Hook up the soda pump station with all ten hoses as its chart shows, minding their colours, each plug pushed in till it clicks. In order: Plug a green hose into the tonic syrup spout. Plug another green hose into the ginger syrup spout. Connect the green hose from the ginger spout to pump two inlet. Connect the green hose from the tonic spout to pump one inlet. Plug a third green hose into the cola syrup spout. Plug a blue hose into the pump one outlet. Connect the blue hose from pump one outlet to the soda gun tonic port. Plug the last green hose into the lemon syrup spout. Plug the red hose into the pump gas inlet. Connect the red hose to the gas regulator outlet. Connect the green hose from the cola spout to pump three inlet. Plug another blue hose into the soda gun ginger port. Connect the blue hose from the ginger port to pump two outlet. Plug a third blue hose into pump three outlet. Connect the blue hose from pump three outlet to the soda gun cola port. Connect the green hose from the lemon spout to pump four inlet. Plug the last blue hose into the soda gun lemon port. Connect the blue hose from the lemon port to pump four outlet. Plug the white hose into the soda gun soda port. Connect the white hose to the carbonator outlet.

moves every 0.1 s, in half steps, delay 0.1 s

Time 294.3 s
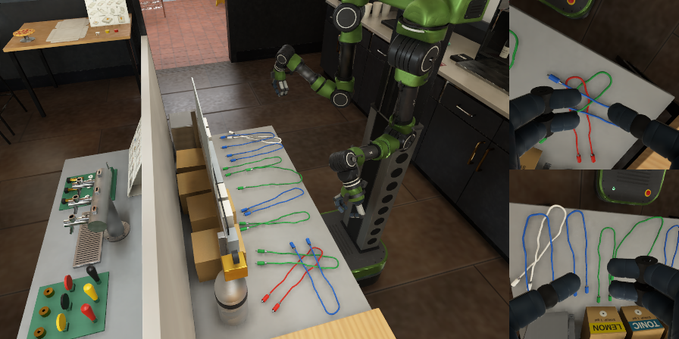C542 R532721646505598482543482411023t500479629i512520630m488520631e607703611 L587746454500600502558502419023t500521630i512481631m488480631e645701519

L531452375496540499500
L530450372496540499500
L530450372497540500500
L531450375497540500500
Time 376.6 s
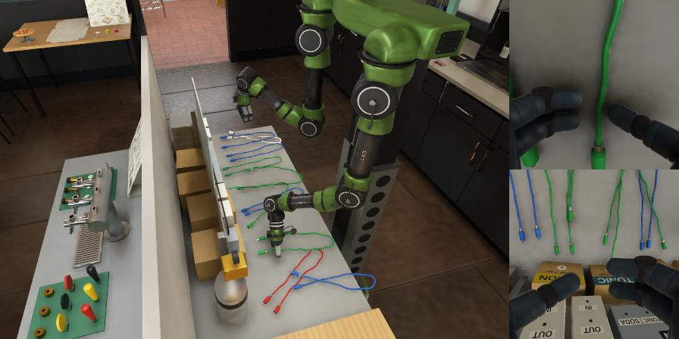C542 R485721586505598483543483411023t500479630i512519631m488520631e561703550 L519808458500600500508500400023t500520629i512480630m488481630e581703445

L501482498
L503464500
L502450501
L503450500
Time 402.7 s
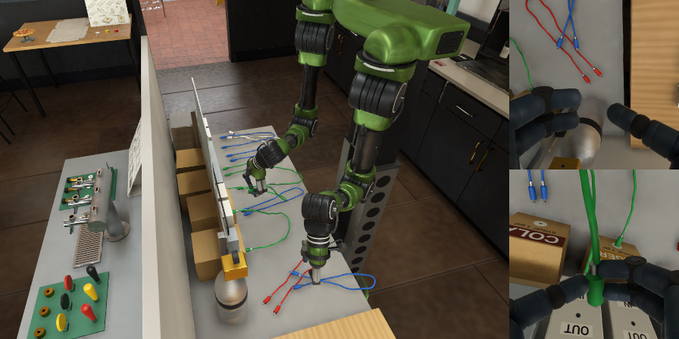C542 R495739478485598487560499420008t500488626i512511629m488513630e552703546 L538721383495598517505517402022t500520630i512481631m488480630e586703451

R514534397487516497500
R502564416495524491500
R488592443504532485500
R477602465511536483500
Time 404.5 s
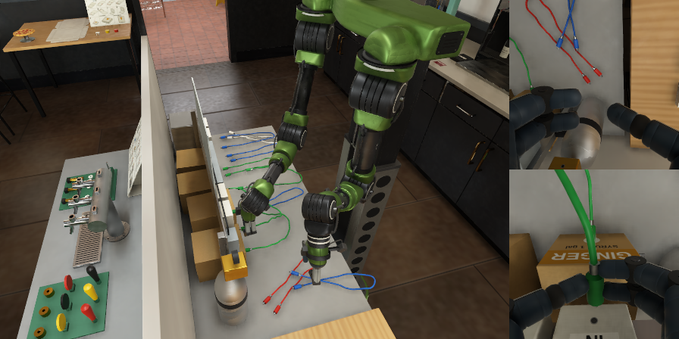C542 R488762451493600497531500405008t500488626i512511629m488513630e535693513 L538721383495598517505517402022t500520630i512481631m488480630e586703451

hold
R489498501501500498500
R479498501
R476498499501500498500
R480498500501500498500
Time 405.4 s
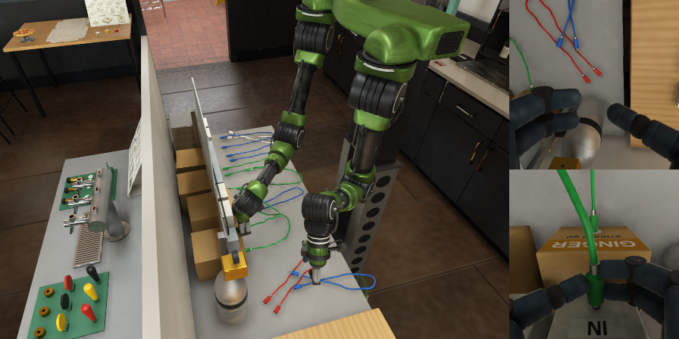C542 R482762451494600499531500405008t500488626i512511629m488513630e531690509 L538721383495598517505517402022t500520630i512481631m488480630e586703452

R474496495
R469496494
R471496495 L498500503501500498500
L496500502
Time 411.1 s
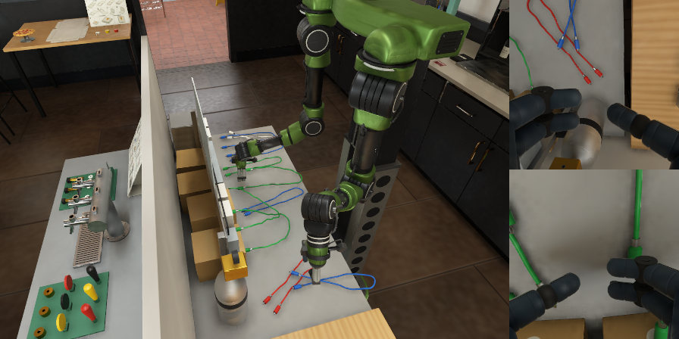C542 R476801567493600499519500402023t500479629i512519631m488519630e559703552 L538721383496598517505518402022t500520630i512481631m488480630e586703451

R514512455
R514502453
R513500457
R508498473
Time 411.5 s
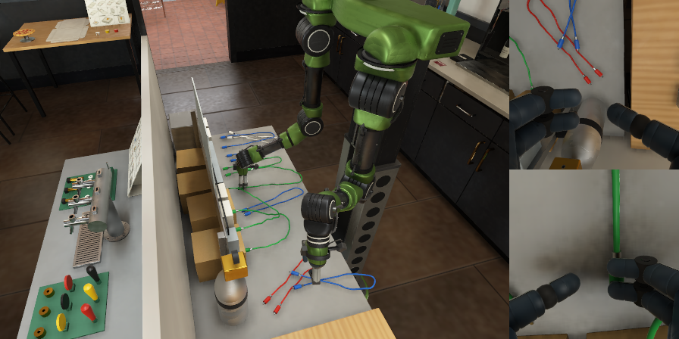C542 R479804559492600499519501402023t500479629i512519631m488519630e559703553 L538721383496598517505518402022t500520630i512481631m488480630e586703451

R505498486
hold
hold
hold
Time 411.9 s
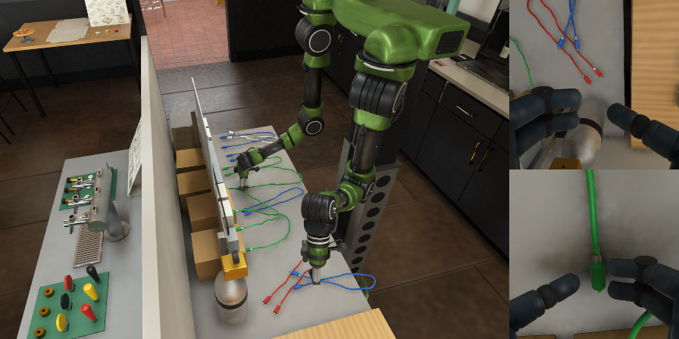C542 R479803557492600499519501402023t500479629i512519631m488519630e560703553 L538721383496598517505518402022t500520630i512481631m488480630e586703451

R500510497498502499500
R498518493
R496522495
R498520496499500502500
R500520500
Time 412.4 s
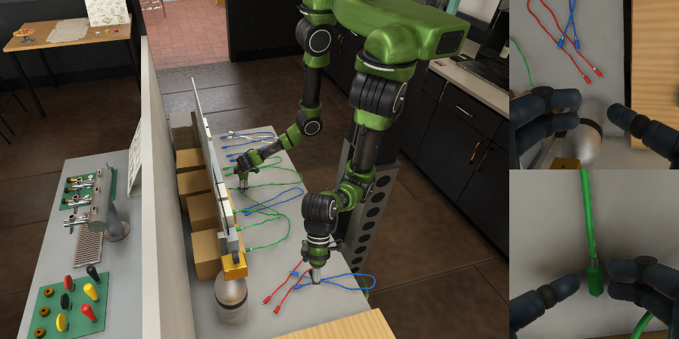C542 R479806556493600499518500402023t500479629i512519631m488519630e557703553 L538721383496598517505518402022t500520630i512481631m488480630e586703451

R502518501m500501501
hold
hold
Rt500500501
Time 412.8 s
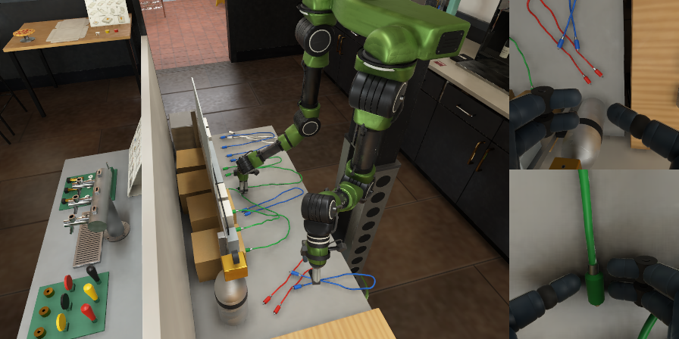C542 R479809556492600498518500402023t500480629i512519630m488519631e555703552 L538721383496598517505518402022t500520630i512481631m488480630e586703451

Rt500503501i500496500m500496500
Rt500504501i500495500m500495500
Rt500504501i500495500m500495500
Rt500504501i500495500m500494500
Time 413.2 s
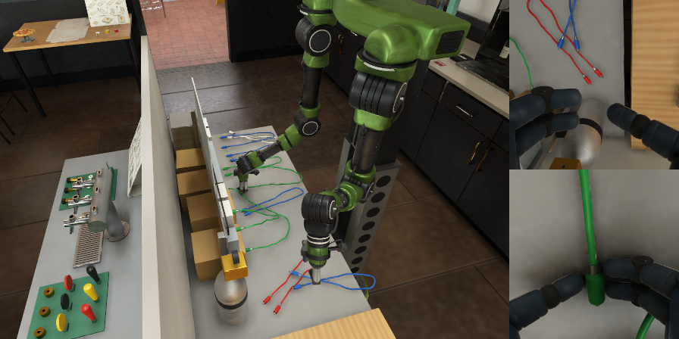C542 R479809556492600498518500402016t500483629i512516630m488516631e555703552 L538721383496598517505518402022t500520630i512481631m488480630e586703451

R501504498t500504501i500495500m500494500
Rt500499501i500495500m500499499
Rt500503499i500498499m500496498
Rt500511494i500492496m500490495
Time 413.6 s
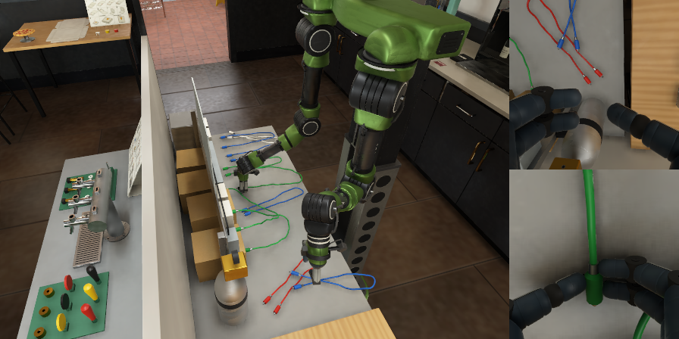C542 R479809556492600499518500402011t500485629i512512631m488514632e555703552 L538721383496598517505518402022t500520630i512481631m488480630e586703451

Rt500517488i500488492m500485491
Rt500518487i500486491m500484490
Ri500486492
Rt500516489
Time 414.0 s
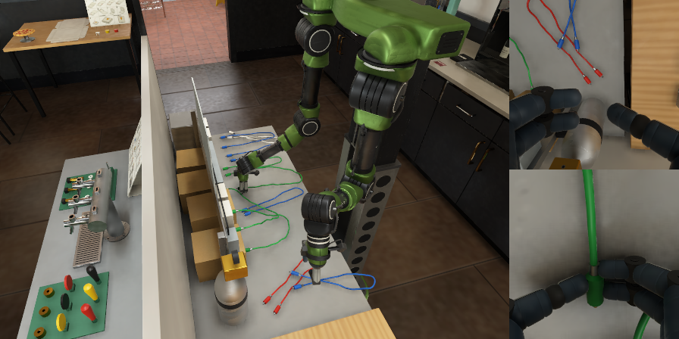C542 R479809555492600498518500402008t500487627i512511629m488513631e555703552 L538721383496598517505518402022t500520630i512481631m488480630e586703451

hold
hold
R502492501
R502482501
R500468507
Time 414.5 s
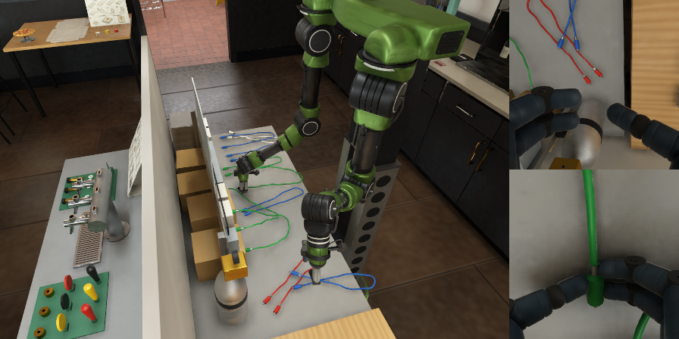C542 R479808556492600498518499402008t500487627i512511630m488513631e556703552 L538721383496598517505518402022t500520630i512481631m488480630e586703451

R497460518
R491446544
R487430563
R494408551501498498500
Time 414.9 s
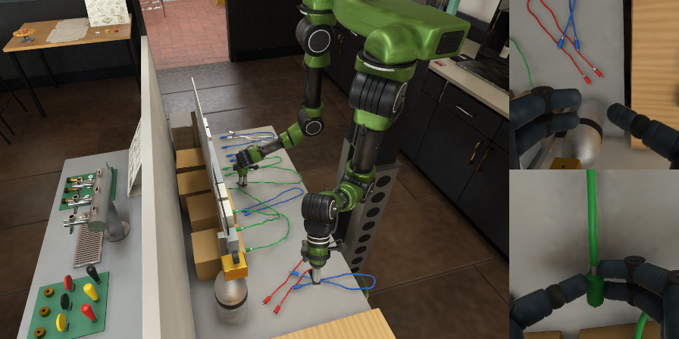C542 R477799562492600498518499402008t500487627i512511630m488513631e561703553 L538721383496598517505518402022t500520630i512481631m488480630e586703451

R505392519501496498500
R516386482501494498500
R524394456501494498500
R532420426501492498500
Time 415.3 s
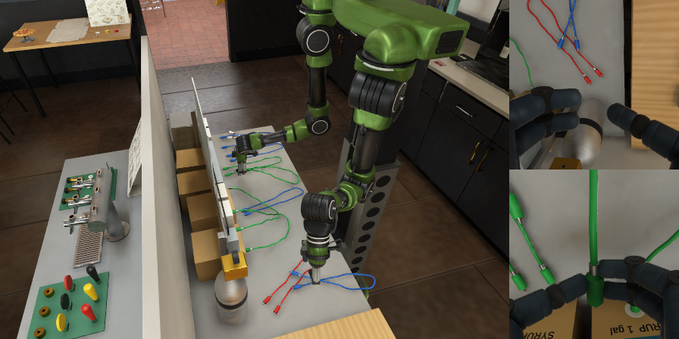C542 R479780561493600498521500402008t500487627i512511630m488513631e570702554 L538721383496598517505518402022t500520630i512481631m488480630e586703451

R534450403500492497500
R537476387
R536492381498494499500
R536498378498494499500
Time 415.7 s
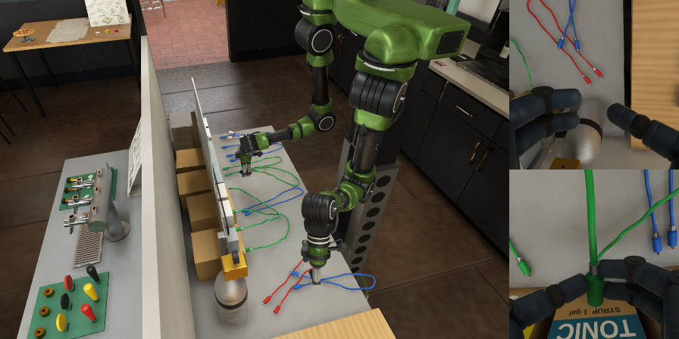C542 R485773543493600499525500403008t500487627i512511630m488513631e572702559 L538721383496598517505518402022t500520630i512481631m488480630e586703451

R535502376500492497500
R534508377500494497500
R533522382500494497500
R520550402497494498500
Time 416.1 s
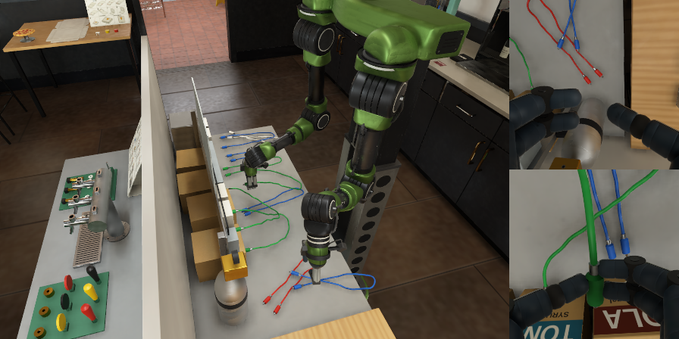C542 R491774522494600499529501404008t500487627i512511630m488513631e564703560 L538721383496598517505518402022t500520630i512481631m488480630e586703451

R507582425497492498500
R494606452498492496500
R485612471500494497500
R473588482498496499500
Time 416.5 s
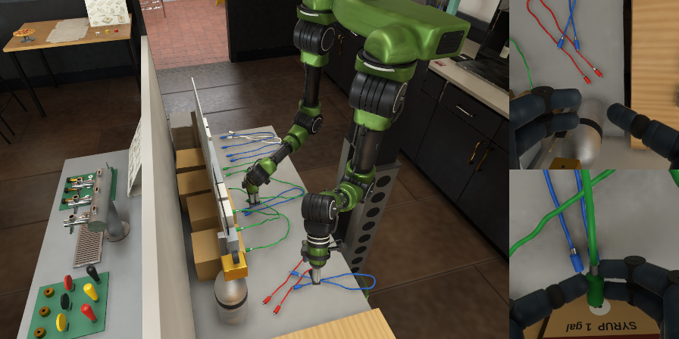C542 R491789511496600499533500405008t500488627i512511630m488513631e557703555 L538721383496598517505518402022t500520630i512481631m488480630e586703451

R463558486
R459530488
R465514490
R479504494
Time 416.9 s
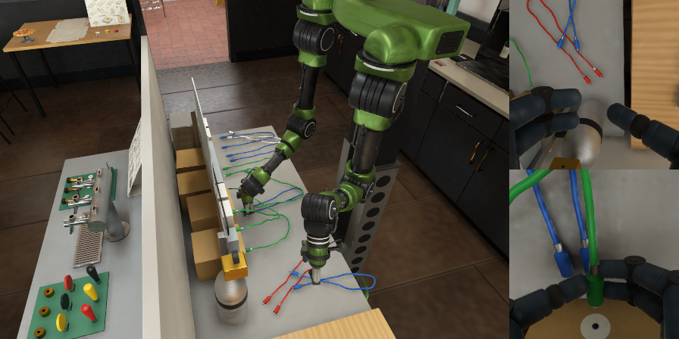C542 R484800508496600498534499406008t500488626i512511630m488513631e547703545 L538721383496598517505518402022t500520630i512481631m488480630e586703451

R491500498
hold
hold
hold
hold
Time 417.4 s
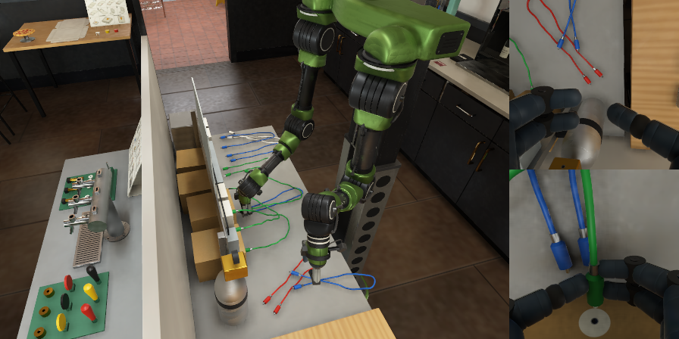C542 R483800508496600498534499406008t500488626i512511630m488513631e546703544 L538721383496598517505518402022t500520630i512481631m488480630e586703451

R490500500
R478500499502498501500
R477500497
R481500498
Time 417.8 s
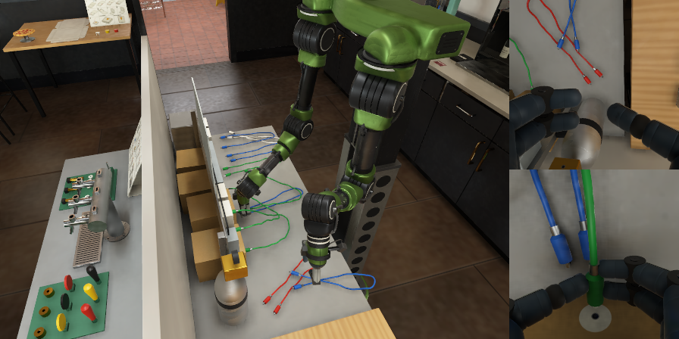C542 R480800507496600498534500406008t500488626i512511630m488513631e545703543 L538721383496598517505518402022t500520630i512481631m488480630e586703451

R481498495
R476498495
R470498492
R466496492
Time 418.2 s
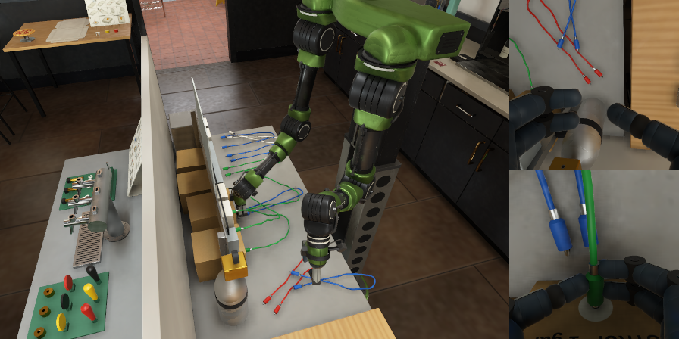C542 R477800507496600499535500406008t500488626i512511630m488513631e541702540 L538721383496598517505518402022t500520630i512481631m488480630e586703451

R469496491
hold
hold
hold
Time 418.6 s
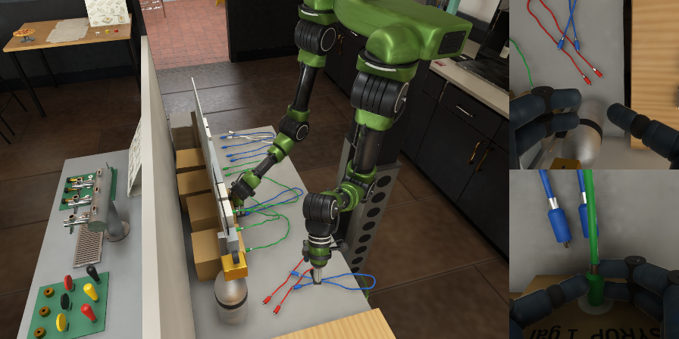C542 R475800506496600499535500406007t500488626i512511630m488513631e539701539 L538721383496598517505518402022t500520630i512481631m488480630e586703451

hold
hold
R492496497 L504520511497480500500
R497498500t500515491i500486492m500484491 L506542522497458500500
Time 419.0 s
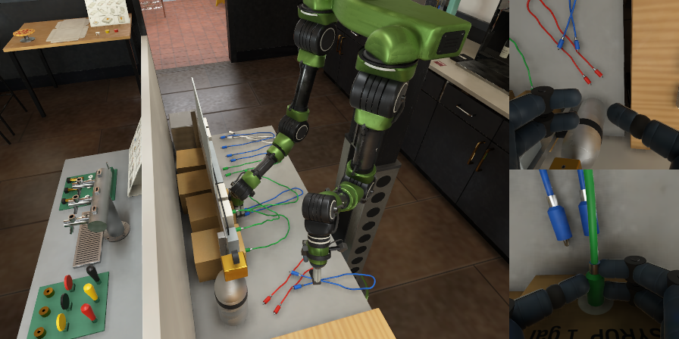C542 R474800506496600499535500406007t500488626i512511630m488513631e539701539 L538722383495598517508517402022t500520630i512481631m488480630e587703452

Rt500510494i500491494m500489493 L510562533497438498500
R497498500t500501500i500500498m500498497 L512570537495430496500
R498498499t500493503i500507500m500505499 L514576538495426496500
Rt500491504i500508501m500506500 L514578538495424496500
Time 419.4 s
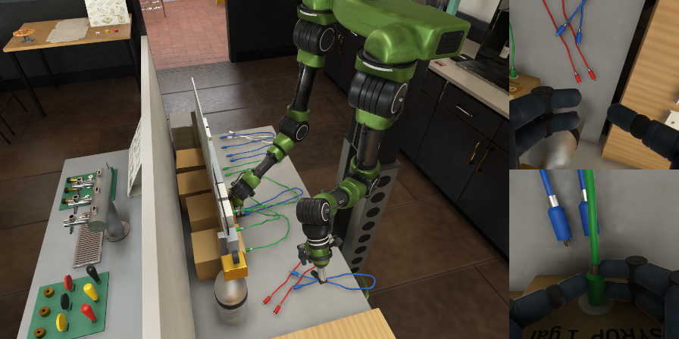C542 R474800506496600499535500406012t500486627i512514630m488515630e540701539 L540734389491599512547515413022t500520630i512481631m488480630e593702458

Rt500491503i500507501m500505500 L515578539495422496500
R502500501t500496501i500503500 L514578538495422496500
Rt500499500m500501500 L515578539497422498500
R502496501t500501500 L514578541497422500500
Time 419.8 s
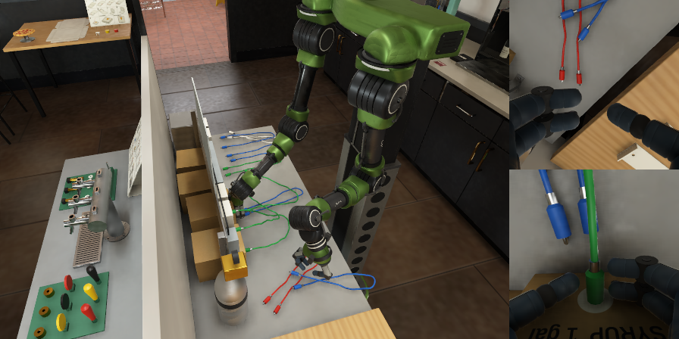C542 R474800506495600498535500406025t500478630i512520630m488520630e539701539 L542749396489599504582511444022t500520630i512481631m488480630e598701460

R503480500m500499500 L511580541496422502500
R509462502 L509582540495424506500
R534446511 L508580539495424509500
R562438525 L508578539498424509500
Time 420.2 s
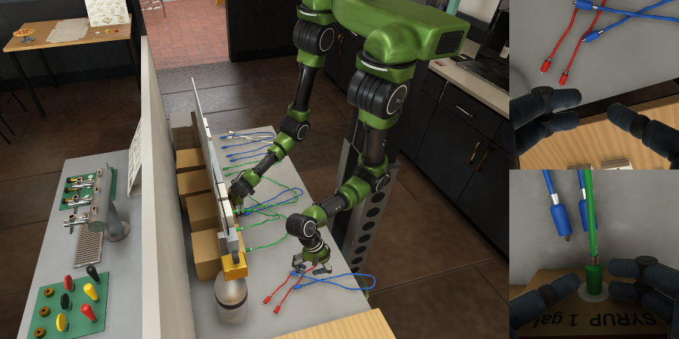C542 R476795506495600498535500406023t500479630i512520630m488519630e543702542 L543764403486599495598513488022t500520630i512481631m488480630e601700461

R565428550498498499500 L511574539504422505500
R549420573497498498500 L516572538506422502500
R528416592494498498500 L518570536510422497500
R513414601494496498500 L518570536512424494500
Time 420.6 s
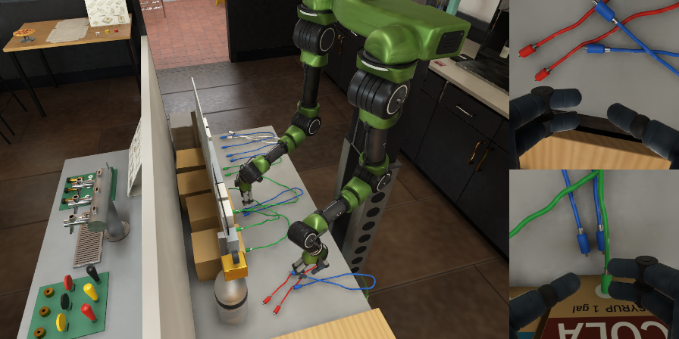C542 R485781517496600496536498407023t500479630i512520630m488519630e558703555 L545777410488599491592514536022t500520630i512481631m488480630e601700461

R506412603494496498500 L516570535515424491500
R503412604495496496500 L514572534517426488500
R503412604495496496500 L514570538514426488500
R503412604497496498500 L515566542512426491500
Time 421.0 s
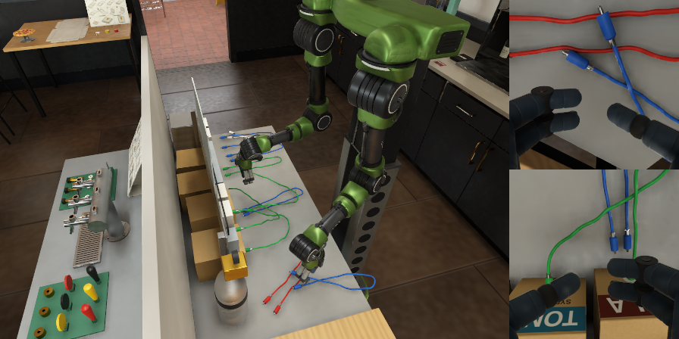C542 R485765536499600492538493408023t500479630i512520630m488519630e571702559 L548791416498600497566504575022t500520630i512481631m488480630e596701458

R503412604497496498500 L516556545508432496500
R503412604497496498500 L515542542506444499500
R503412604497496498500 L511524529503466500500
R503412604497496498500 L505510514502484501500
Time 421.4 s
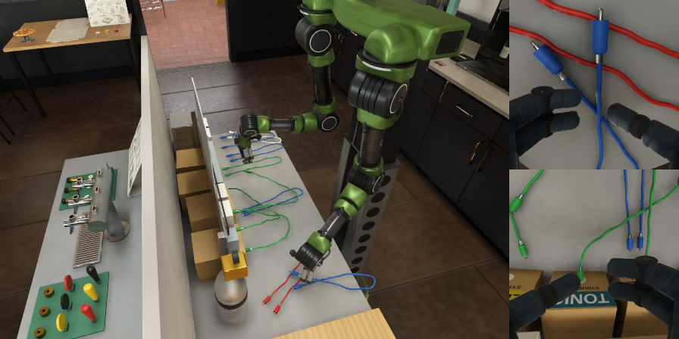C542 R485749554500599488540489409023t500479630i512520630m488519630e577701555 L550799424501600500536499593022t500520630i512481631m488480630e596701460

R503412604497496498500
R505412602495496496500
R503412601495496496500
R503414601
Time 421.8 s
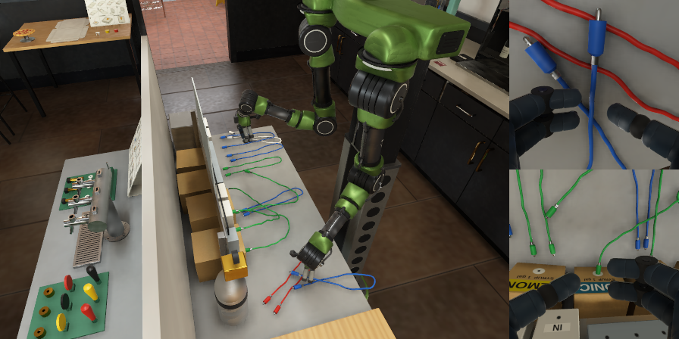C542 R485734572503599485542485411023t500479630i512520630m488519630e572702549 L550799424500600501534499594022t500520630i512481631m488480630e596701460

R503422591497498498500
R503436575497498498500
R502460547
R503480522
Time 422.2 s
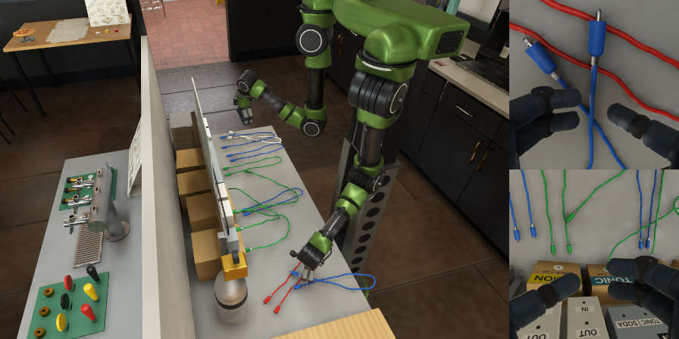C542 R485722586504598483543483411023t500479630i512520630m488519630e561703549 L550799424500600501534499594022t500520630i512481631m488480630e596701460

hold
R503498500
hold
L503500500
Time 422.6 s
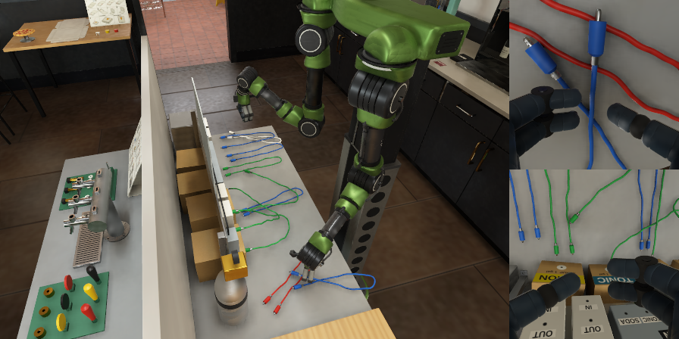C542 R486721586504598483543483411023t500479630i512520630m488519630e560703550 L550799424500600501534499594022t500520630i512481631m488480630e596701460

hold
R500500500
R501500498
R501500498
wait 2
L500510500t500499500i500501500m500501500
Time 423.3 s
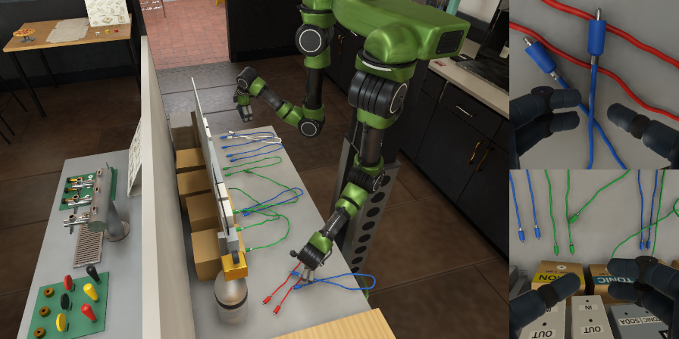C542 R485721586504598483543483411023t500479630i512520630m488519630e560703550 L550799424500600501534499594022t500520630i512481631m488480630e596701460

L497522500t500496498i500503499m500503499
L496530499497500500500t500499500i500501500m500501500
L496532499t500496498i500503499m500503499
L499530502t500499500i500501500m500501500
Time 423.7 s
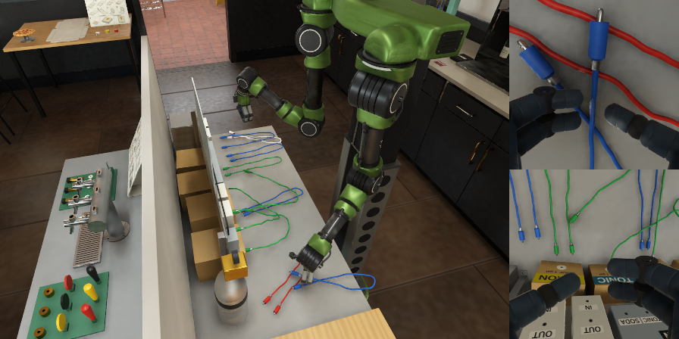C542 R485721586504598483543483411023t500479630i512520630m488519630e561703550 L549804424500600500534500594018t500518629i512483630m488482630e595702458

L499526502t500496498i500503499m500503499
L500522500t500501502i500500501m500501501
L500520500m500500501
hold
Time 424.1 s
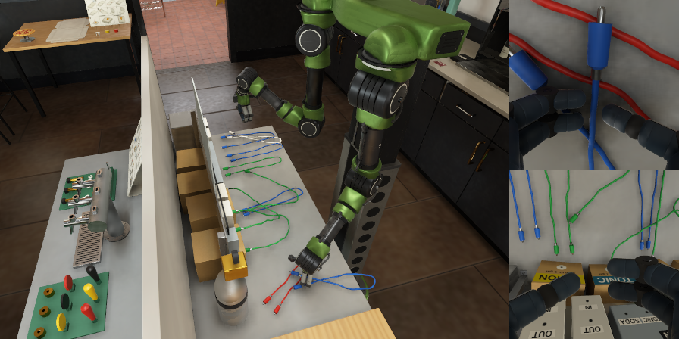C542 R485721586504598483543483411023t500479630i512520630m488519630e560703550 L549808424500600499534500594015t500517629i512484630m488484630e593702456

Lt500501500
Lt500494500i500504501m500504501
Lt500494500
Li500504500m500504501
